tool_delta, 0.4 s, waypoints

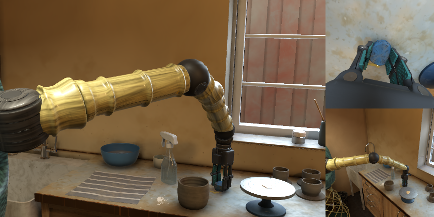R 265 577 1521, -1 100 -1, 67 0 -74, 43. Camera 609, 0 17 99, 100 -2 0

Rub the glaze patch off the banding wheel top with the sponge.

R487428500499500500499
